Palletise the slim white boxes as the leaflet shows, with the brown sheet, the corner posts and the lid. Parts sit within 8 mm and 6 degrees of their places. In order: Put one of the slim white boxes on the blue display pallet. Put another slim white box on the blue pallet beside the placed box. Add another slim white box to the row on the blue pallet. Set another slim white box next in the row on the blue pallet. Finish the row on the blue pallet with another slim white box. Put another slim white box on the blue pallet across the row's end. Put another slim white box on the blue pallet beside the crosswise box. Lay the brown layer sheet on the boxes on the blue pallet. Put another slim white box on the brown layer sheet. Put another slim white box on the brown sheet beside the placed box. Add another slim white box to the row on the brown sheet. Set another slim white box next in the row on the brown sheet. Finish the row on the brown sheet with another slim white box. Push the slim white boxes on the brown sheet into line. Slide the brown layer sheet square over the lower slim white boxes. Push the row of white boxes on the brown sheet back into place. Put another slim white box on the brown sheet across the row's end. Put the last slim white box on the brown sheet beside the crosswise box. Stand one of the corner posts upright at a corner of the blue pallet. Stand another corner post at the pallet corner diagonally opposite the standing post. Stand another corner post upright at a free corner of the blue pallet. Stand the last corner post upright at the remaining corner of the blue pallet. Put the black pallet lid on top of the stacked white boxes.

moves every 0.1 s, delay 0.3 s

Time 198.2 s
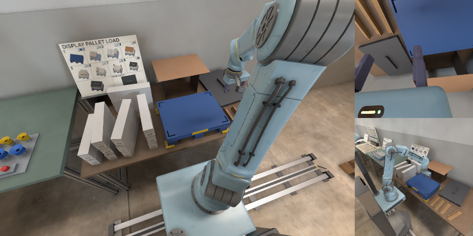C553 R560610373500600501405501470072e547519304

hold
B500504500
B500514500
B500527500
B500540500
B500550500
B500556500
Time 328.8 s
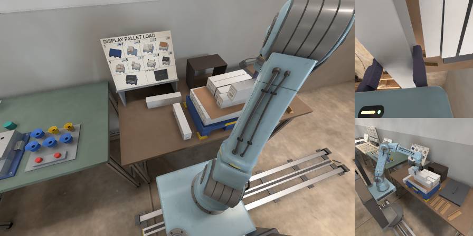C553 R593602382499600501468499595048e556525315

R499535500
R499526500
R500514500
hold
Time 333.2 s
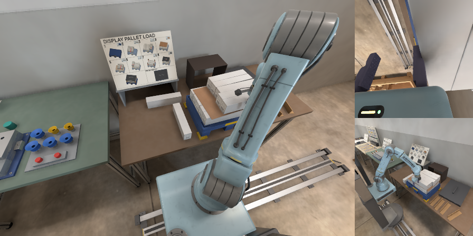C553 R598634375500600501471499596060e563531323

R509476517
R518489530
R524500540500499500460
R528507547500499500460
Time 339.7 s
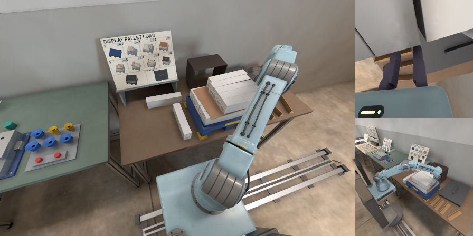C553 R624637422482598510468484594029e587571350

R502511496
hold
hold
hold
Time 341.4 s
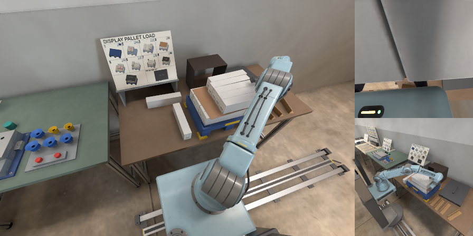C553 R627649413477597493466499594070e591581352

R498500499
R498500499
R498500499
R498500499
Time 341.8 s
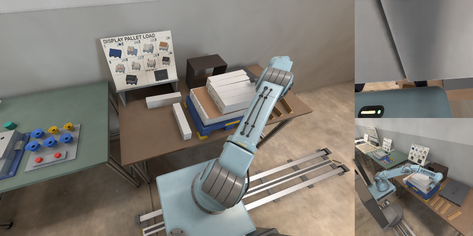C553 R626649412477597493467499594070e591580352

R498500499500501500500
R498500499
R498500499
R498500499
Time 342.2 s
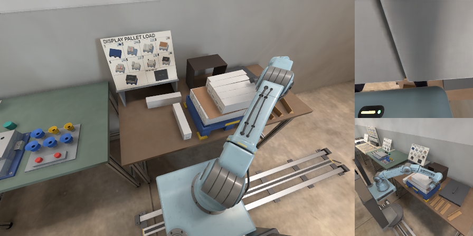C553 R626649412478597493467499594070e591579352

hold
R498500499500501500500
R498500499
R498500499
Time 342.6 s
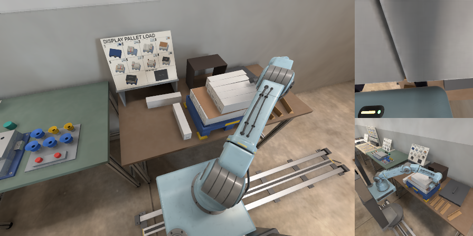C553 R625649411478597493468499595070e590578351

R498500499
R498500499500501501500
R498500499
R499500499e503498497
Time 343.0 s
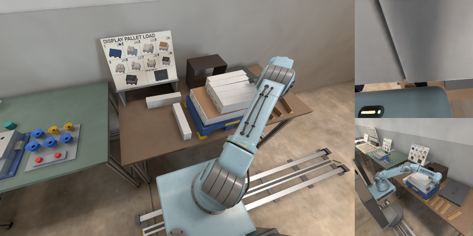C553 R625649411478597494468499595070e590577351

R498500499
R499500498500501500500
R498500498
hold
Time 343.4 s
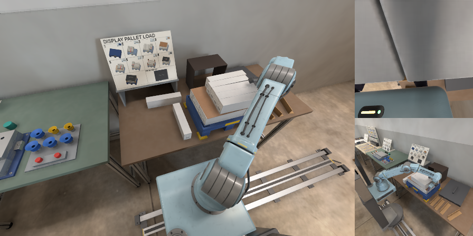C553 R624649411477597494469499595070e590576351

hold
R499500499
hold
hold
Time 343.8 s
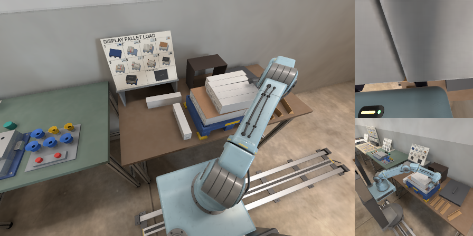C553 R623649410477597494470499595070e590575350

hold
R503496501
R505489502
R505475501
R502462500
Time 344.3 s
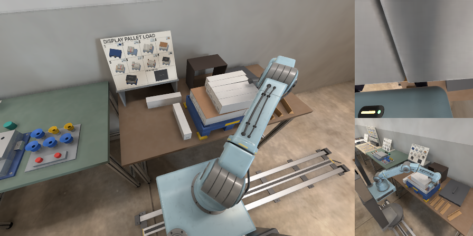C553 R623649410477597494470499595070e590575350

R497451499
R491450497500500499500
R481460493500500498500
R470476489500500498500
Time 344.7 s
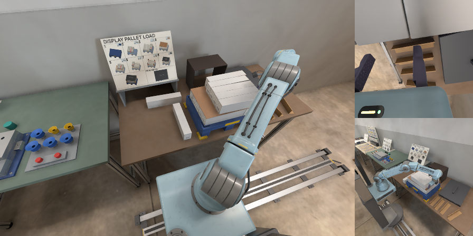C553 R625637410477597494470499595070e590573349

R461490487501500497500
R457498485501500496500
R452502483501500496469
R447503481501500495500
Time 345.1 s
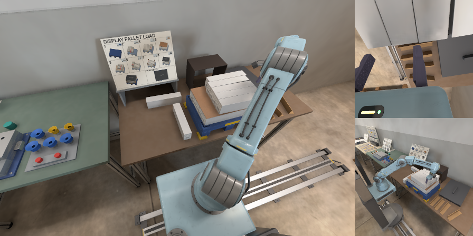C553 R615622407480598495470499595070e583558344

R443503480501500495500
R442503479501500495500
R443504479501500495500e467476478
R442504479502500495500e468479478
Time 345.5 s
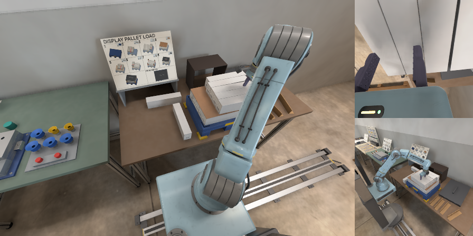C553 R593623399487599497470499595055e567541336

R444503480501500495500e469482480
R447503481501500495500e471486482
R456503484501500496500
R470503489500500497500
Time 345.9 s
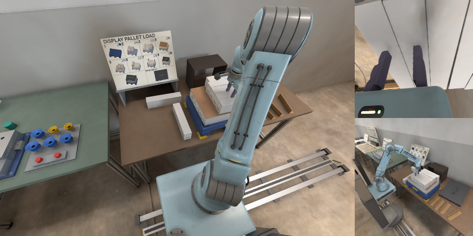C553 R568625390494600500470498595039e552530326

R483503494500500499500
R493502498
hold
hold
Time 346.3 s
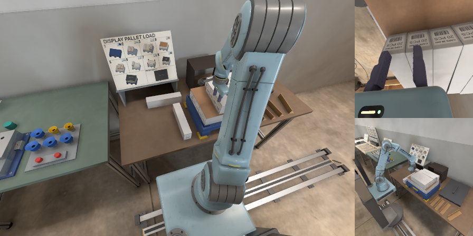C553 R551626383500600501470499595039e542525320

hold
R502512501
R504522502
R506520502
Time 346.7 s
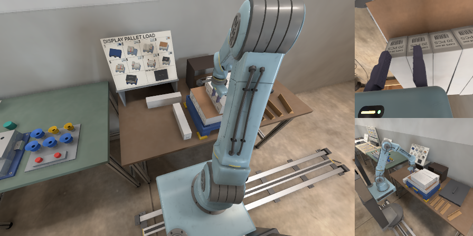C553 R550626383500600501470499595039e541525320

R508510501
R509503501
R508501501
R508500500
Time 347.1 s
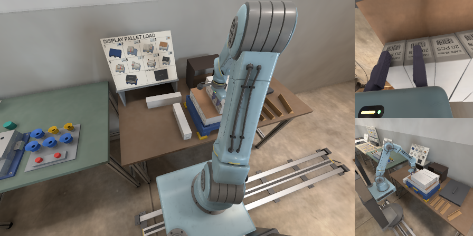C553 R552633384499600501470499595039e542528324

R508500500
R508500500
R508500500
hold
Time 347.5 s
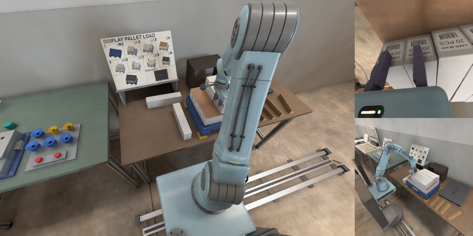C553 R556634384499600501470499595039e544528325

R502500500
hold
hold
R491500497
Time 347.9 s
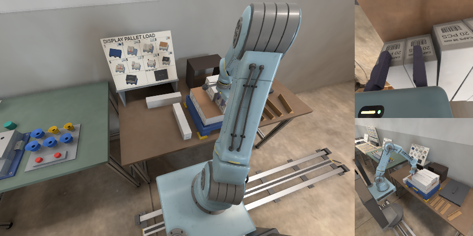C553 R558634384499600501470499595039e545528325

R483500496
R483500503
R488500513
R490500526
R488500537
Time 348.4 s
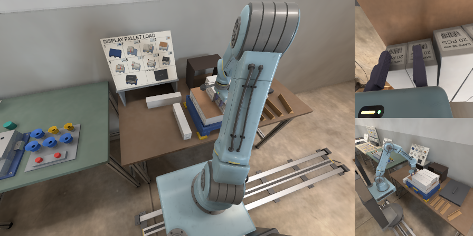C553 R555634383499600501470499595039e544528324

R488500542
R488500541
R492500532
R496500523
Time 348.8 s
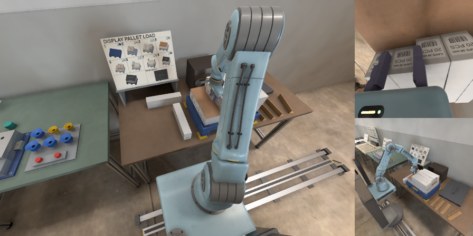C553 R550634393499600501470499596039e541532331

R502500512
R506500504
R508500500
R508500500
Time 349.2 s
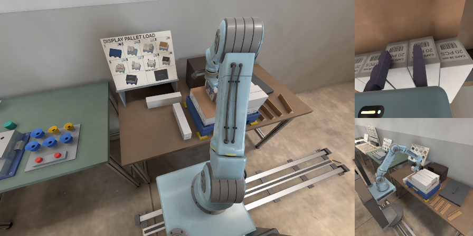C553 R546634407499600501470499596039e539538339

R508500500
R507500500
R505500500
hold
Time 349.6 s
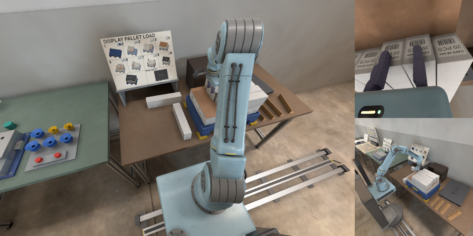C553 R549634409499600501470499595039e541539340

hold
hold
R497495499
R496489498
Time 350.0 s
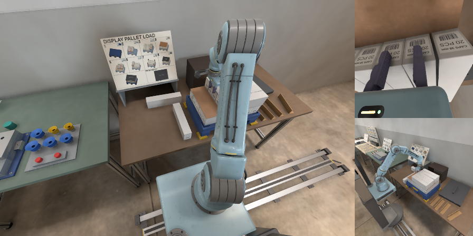C553 R551634409499600501470499595039e542539340

R498480497
R504476496
R516479487
R529485477e515486480
R539493469e519486478
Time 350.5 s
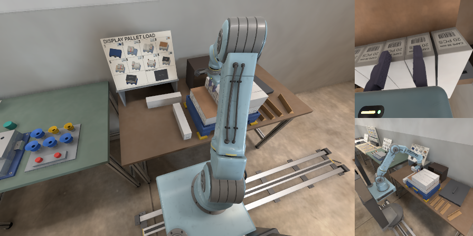C553 R550630408499600501470499595039e541537338

R545498465e519487478
R548501465e519490481
R550501467e520493483
R551501470
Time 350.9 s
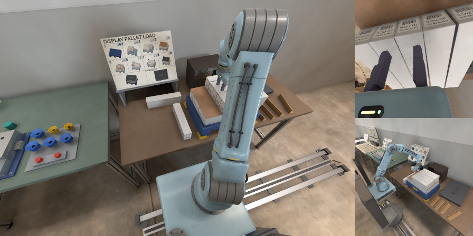C553 R561622399499600501470499595039e546531330

R552501474
R556501479
R557502485
R554504493
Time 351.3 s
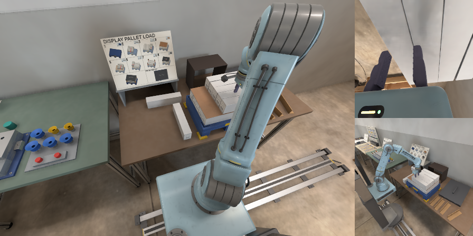C553 R583623385499600501470499595039e555528322

R548508499
R534516501
R519523501
R507523502
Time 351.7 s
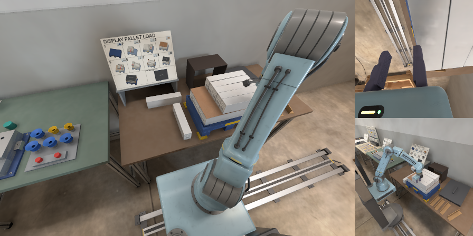C553 R607623379500600501470499595039e566531322

R501519503
R499511505
R498504507
hold
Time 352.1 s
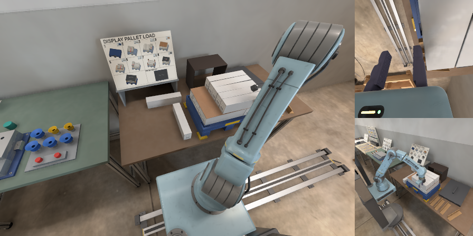C553 R617632379500600501470499595039e573537327

R499500501
R499500500
hold
hold
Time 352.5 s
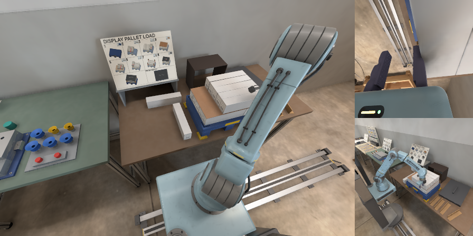C553 R617635381500600501470499595039e574539329

hold
R501494498
R501487496
R500476496500499500500
R497470496500498500500
R486474491500493500500
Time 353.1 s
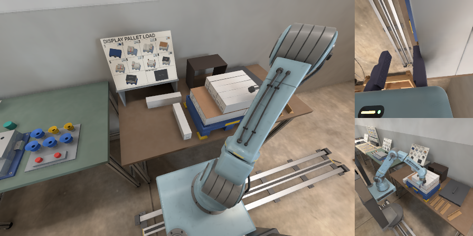C553 R616634381500600501470499595039e573538329

R475484484500487500500
R461496476500481500500
R452506472500477500526
R446510473500475500500
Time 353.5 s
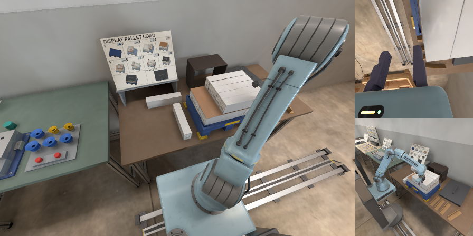C553 R614623378500600501466499594039e569533323

R444511477500474500500
R443512482500475500500
R442513487499475500500
R441513494499476500500e486496495
